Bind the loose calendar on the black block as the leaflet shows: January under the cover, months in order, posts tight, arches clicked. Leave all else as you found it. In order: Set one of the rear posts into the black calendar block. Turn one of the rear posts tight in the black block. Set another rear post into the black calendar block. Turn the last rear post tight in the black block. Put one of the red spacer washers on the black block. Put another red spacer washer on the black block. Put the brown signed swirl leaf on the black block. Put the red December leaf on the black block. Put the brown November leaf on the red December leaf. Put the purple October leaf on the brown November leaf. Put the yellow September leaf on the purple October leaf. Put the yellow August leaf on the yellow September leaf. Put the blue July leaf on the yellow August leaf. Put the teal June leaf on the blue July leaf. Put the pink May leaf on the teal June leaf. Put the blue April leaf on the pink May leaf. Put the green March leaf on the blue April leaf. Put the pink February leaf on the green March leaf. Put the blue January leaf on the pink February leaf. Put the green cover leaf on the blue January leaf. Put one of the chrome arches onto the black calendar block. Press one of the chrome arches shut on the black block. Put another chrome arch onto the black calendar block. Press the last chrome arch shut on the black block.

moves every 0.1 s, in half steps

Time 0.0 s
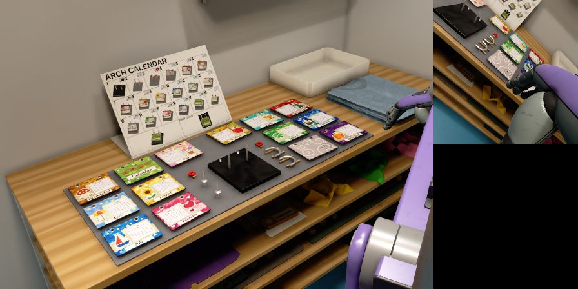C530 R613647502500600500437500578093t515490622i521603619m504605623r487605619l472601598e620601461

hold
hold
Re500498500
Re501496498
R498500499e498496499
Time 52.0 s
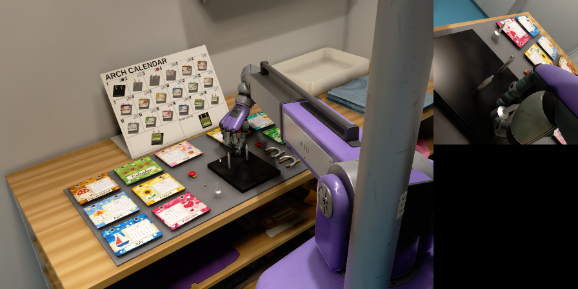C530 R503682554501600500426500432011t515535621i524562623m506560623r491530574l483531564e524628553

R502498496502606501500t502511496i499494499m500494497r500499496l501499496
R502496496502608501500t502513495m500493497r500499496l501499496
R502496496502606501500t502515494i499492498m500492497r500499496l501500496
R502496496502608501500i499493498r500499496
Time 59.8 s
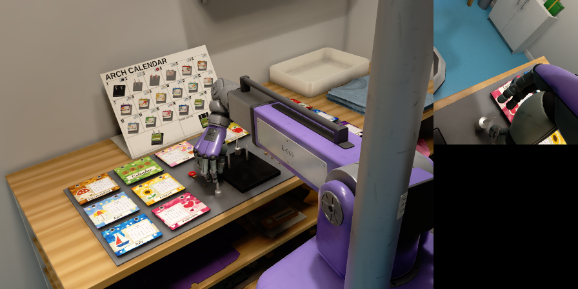C530 R486673503500600500452500412032t514523622i524571623m506571623r491531578l482532570e506620507

R501498498
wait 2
R501500498
R501502498
hold
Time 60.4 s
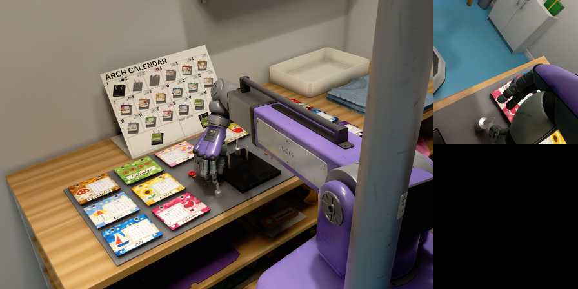C530 R486673503500600500452500412032t514523622i524571623m506571623r491531578l482532570e506620506

hold
hold
R504512502
R505528503
R505548503
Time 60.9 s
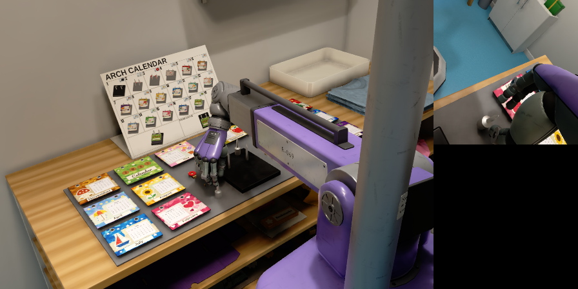C530 R487676503501600500452500412032t514523622i524571623m506571623r491531578l482532570e507623507

R502560501
R500552500
R500536500
R503516499
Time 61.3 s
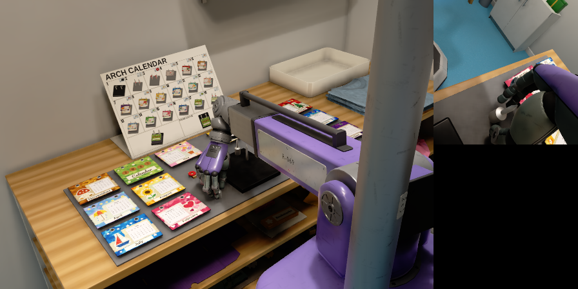C530 R487686504501600500452500412032t514523622i524571623m506571623r491531578l482532570e506631507

hold
hold
hold
Rt500503500i500499500m500497500
Rt500506500i500496500m500494500
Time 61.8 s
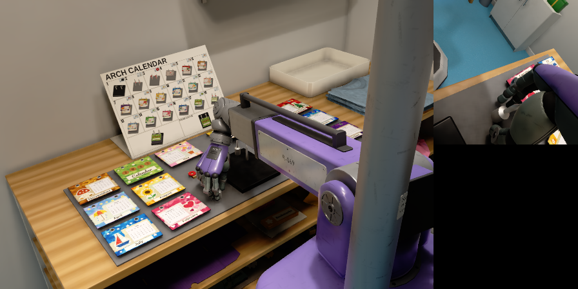C530 R487687504500600500452500412031t515524622i524570623m506571623r491531578l482532570e507632507

Rt500506500
Rt500506500i500496500m500494500
Rt500505500i500496500m500494500
Rt500505500i500496500m500494500
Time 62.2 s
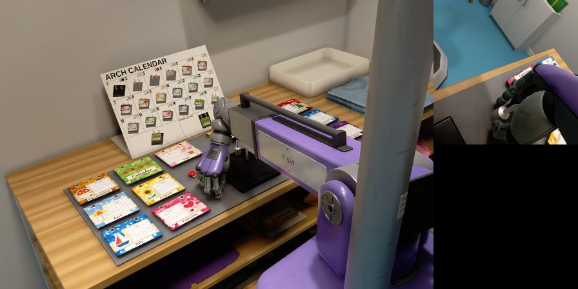C530 R487687504500600500452500412018t515531622i524565623m506563623r491531578l482532570e507632507

Rt500505500i500496500m500494500
Rt500502499i500495499m500499499
Rt500500499
Rt500502499i500501500m500498499
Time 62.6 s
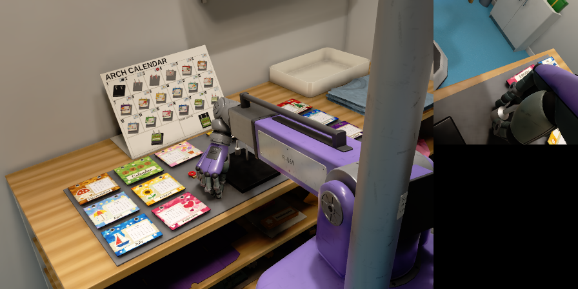C530 R487687504500600500452500412013t515533622i524561622m506561623r491531578l482532570e507632507

Rt501508498i499500500m500495499r500500499l501500500
Rt502513496i499497499m500493498r500499496l501499497
Rt501511497l502499496
Ri499495499r500499496l502499496
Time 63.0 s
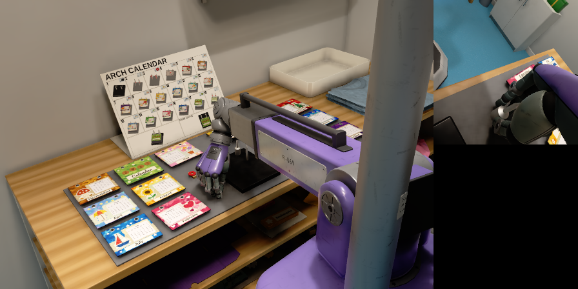C530 R487687504500600500452500412011t515535622i524562622m506560623r491530576l482532567e507632507

Rt500509497r500499496l502499496
Rr500499496l501499496
Rr500499496l501499496
Rr500499496l501499496
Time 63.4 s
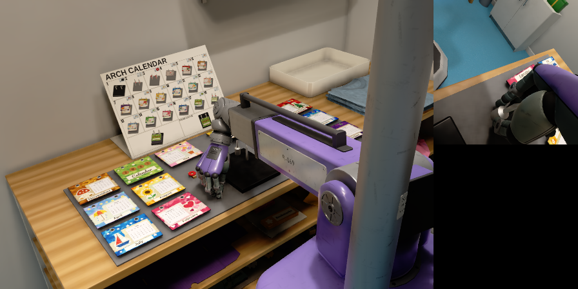C530 R487687504500600500452500412011t515535622i524561623m506560623r491529572l484530562e507632507

R500492500r500499496l500500497
R500482500m499493497r500499496
R499472515t501510496r500499496l500501499
R496468543r500500496l500501499
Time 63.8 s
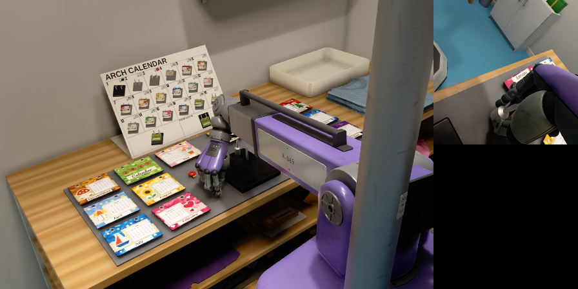C530 R487684505500600500452500412010t515535622i524561623m506559623r492528568l483530558e506629508

R490470571l500501499
R489476591i499495499r500500497
R493480602t500512496i499494499m500493497r500500497
R498482605t500513495i499493498
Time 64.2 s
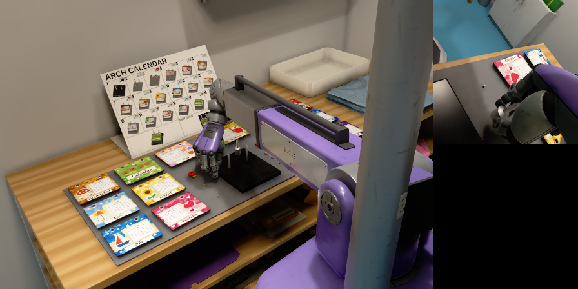C530 R485679522500600500452500412010t515535622i524561623m506559623r492528565l483531557e504625526

R506488598
R516492587502500501500r500501498
R521498569
R521504542
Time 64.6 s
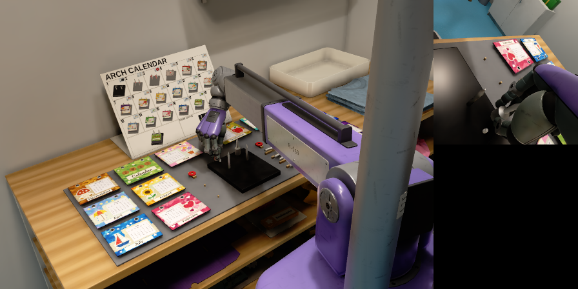C530 R487678541500600500452500412010t514535622i524561622m506559623r492529565l483531557e505625544

R513506518
hold
R503500499
hold
hold
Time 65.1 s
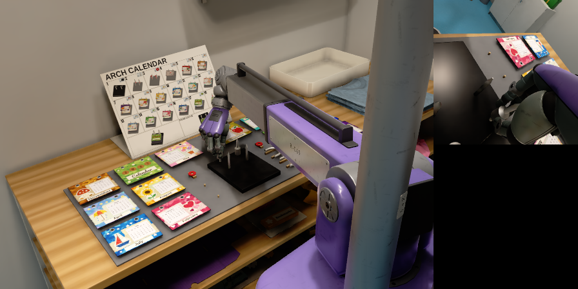C530 R488679544500600500452500412010t514535622i524561622m506559623r492529565l483531557e506626546

R503502499
R504506502
R504508502
R503508499
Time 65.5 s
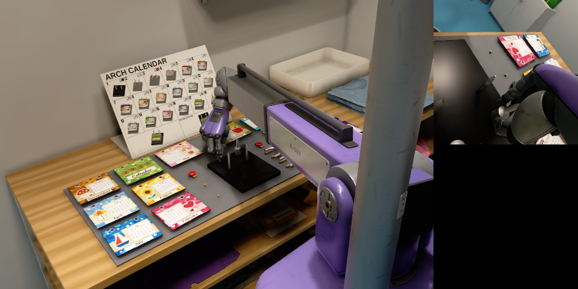C530 R489680544500600500452500412010t514535622i524561622m506559623r492529565l483531557e507627546

R501508498
R501506498
hold
R503500499
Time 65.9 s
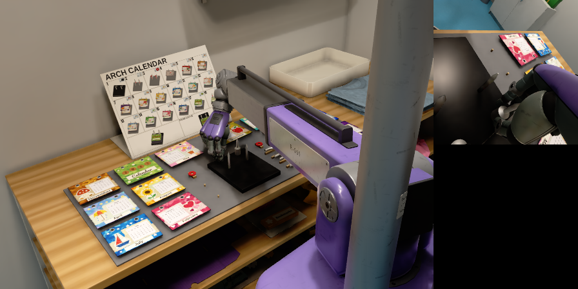C530 R489682544500600500452500412010t514535622i524561622m506559623r492529565l483531557e507628546

hold
hold
Rt502512496m500492497r500500498
R503498499500524500500t502515494i498492498m500490496
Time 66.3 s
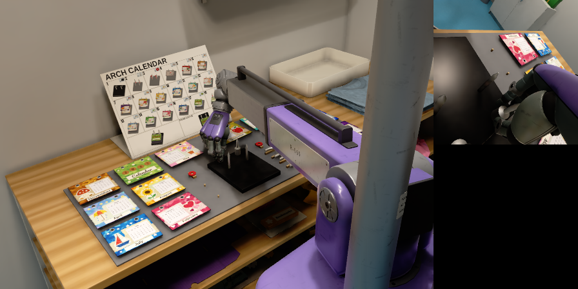C530 R489682544500600500451500413010t514535622i524561622m506559623r492529564l483531557e507628546

R504498497500564500500t502516494
R504498497502596501500i498491498
R505498496501606503500
R503498495499608502500
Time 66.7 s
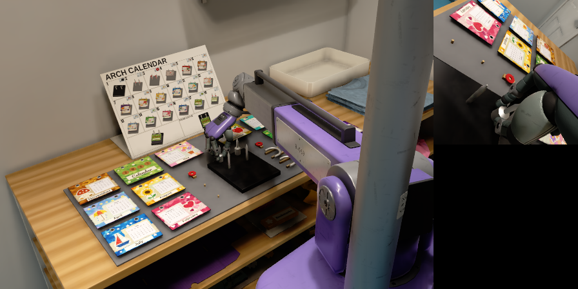C530 R489682544500600500408500461009t514535622i523560622m506559623r492529564l483531557e518628536

R503498495500608500500
R503498495502608501500
R503498495502608501500
R501498494502608501500
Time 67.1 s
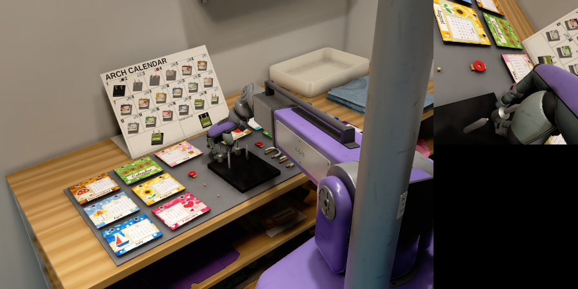C530 R489682543500600499407500537009t513535622i523560622m506559623r492529564l483531557e523628516

R501498494500608500500
R500498496500606500500
R498498495502604501500
R498498495503604499500
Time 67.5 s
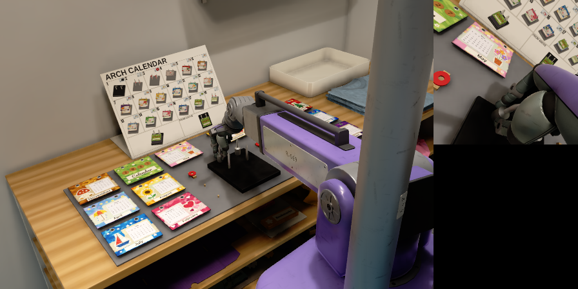C530 R489682543499600499457501590009t513536622i523560622m506560623r492529564l483531557e515627499

R498498495503604499500
R497498496501602498500t504515494m500489495
R497498496500606500500
R496496498500608500500
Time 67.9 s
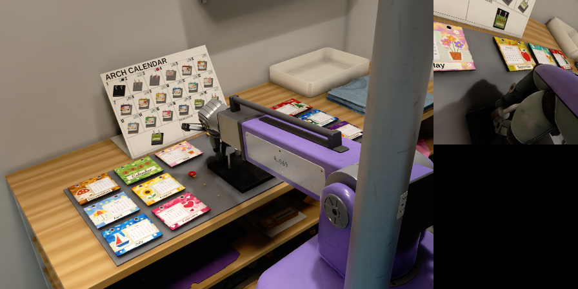C530 R489682543499600499530501595009t514536622i523560622m507559623r492529564l483531557e499627494

R496496498501608498500
R496498500501608498500
R496498500501608498500
R496496500498592499500
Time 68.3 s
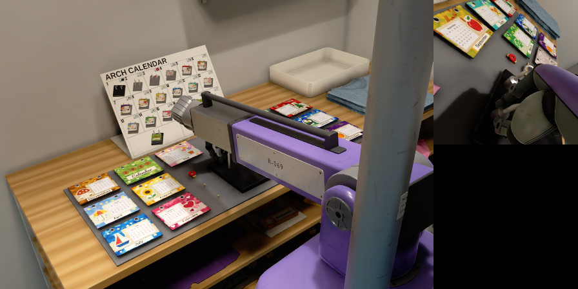C530 R488682543499600501588500548009t514536622i523560622m507559623r492529564l483531557e482628504

R496496500498552499500
hold
hold
R501498498
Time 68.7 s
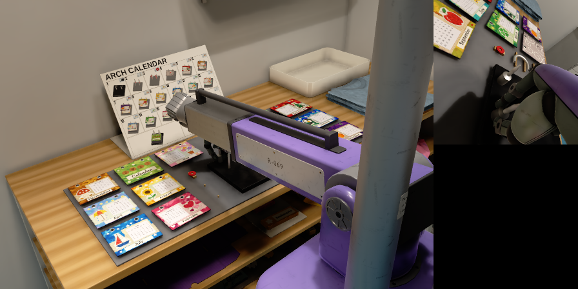C530 R488682543500600500594500535009t514535622i523560622m507559623r492529564l483531557e478628509

hold
hold
hold
R501498498
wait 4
Rt502509497i499495499m499494498r500500499
Rt500501500i500499500m500499500r500500499l501500500
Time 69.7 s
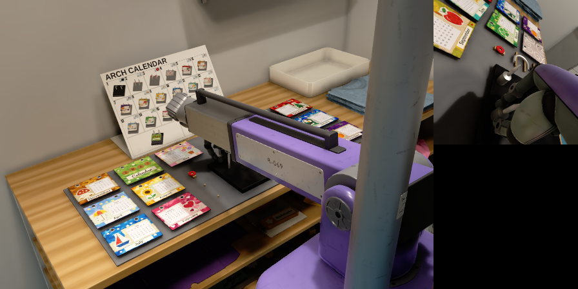C530 R488682543500600500594500535010t515535622i524560622m507559623r492529564l483531557e478628509

Rt500499500i500501500m500501500r499500500l499500500
Rr499500500l499500500
Rt500499499i500501500m500501499r500500499l500500501
Rr501500500l501500500
Rt500496500i499504500m500505500
Ri499505500m500507500r500500503l500500502
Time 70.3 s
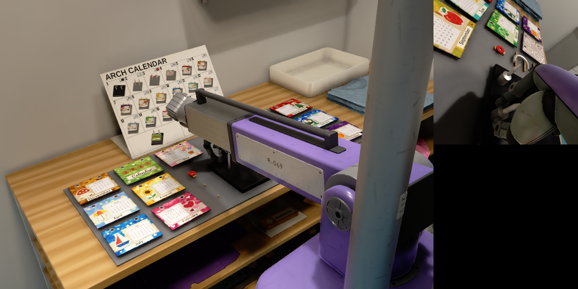C530 R488682543500600500594500535016t514532621i524563623m507562623r493529564l483531556e478628509

Ri499505500m500505500r499501510l500500505
Ri500501500m500501500l500500508
R502498501500480500500r499502508l500500510
R498498499500440500500r500502505l500501509
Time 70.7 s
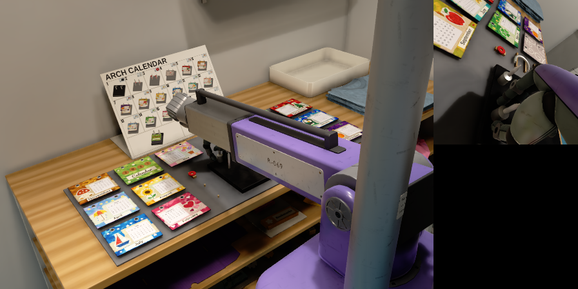C530 R488682543500600500592500540022t514529622i523567623m507566623r492530574l483531564e478628508

R499496497500408500500r500501503l500501503
R502496496502396501500l500501502
R504498497502394501500l500501502
R505498496502392501500
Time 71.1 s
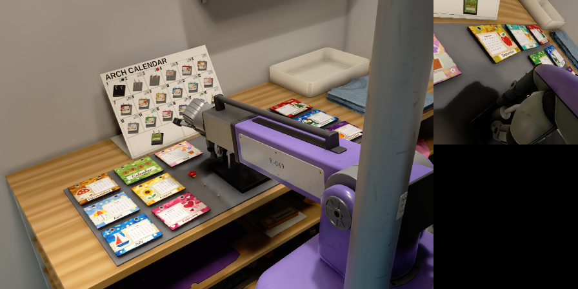C530 R488682543500600499544501590022t514529622i523566623m507566623r492531578l482532569e492627496

R505498496502394501500
R505498498502396501500
R506498501501398503500l500500501
R506498501501398503500
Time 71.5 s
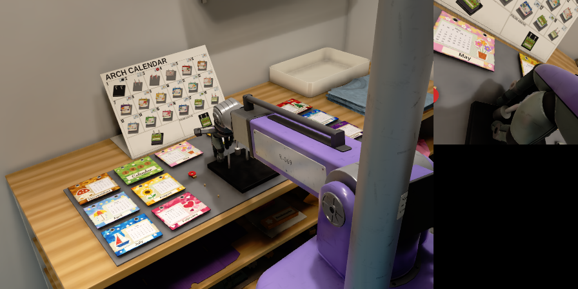C530 R488682542501600499472501596022t514529622i523566623m507566623r492531578l482532570e510627495

R505498503501396503500
R504496502501394503500
R504496502501392503500
R504496502500392504500t500499500
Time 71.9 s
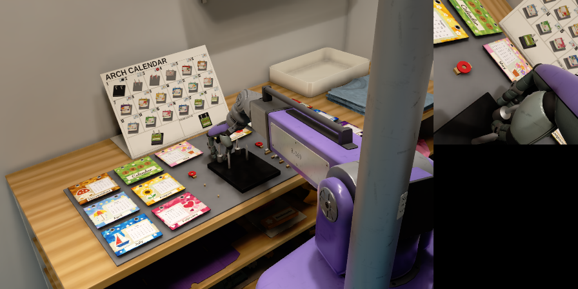C530 R489682543501600500414501550022t515530622i523566623m507566623r492531578l482532570e522627508

R503498504498392504500
R503500504499394502500
R501498503499392502500
R501498503498392499500
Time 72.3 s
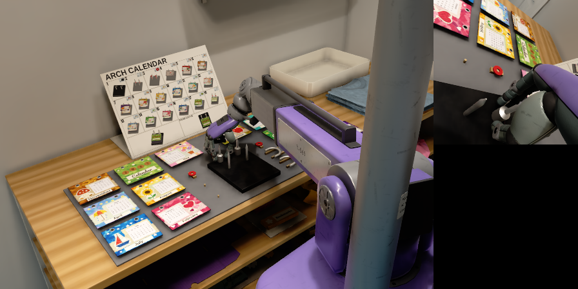C530 R489682543500600501403500476022t515529622i523566623m507566623r492531578l482532570e522628529

R501498503498394499500
R501498503498392499500
R499496502498406499500
R500496500498442499500
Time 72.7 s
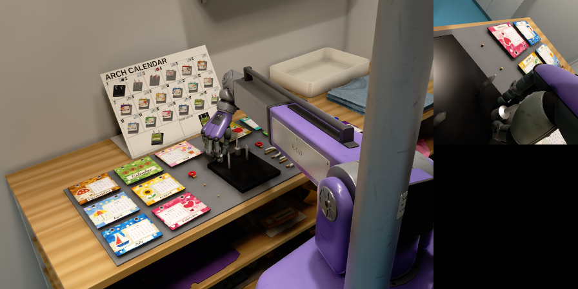C530 R489682544499600501444501417022t515529622i523566623m507566623r492531578l482532570e509628545

R501498498
hold
hold
Ri501498500m500498500
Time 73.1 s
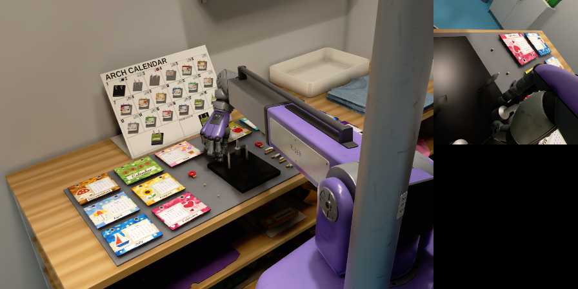C530 R489682544500600501452500412022t515529622i523566623m507566623r492531578l482532570e507628546

Rt500504500i501494499m500495500
Rt500505500i500493499m500494500
Rm500494500
Rt500504500i500502500m500499499
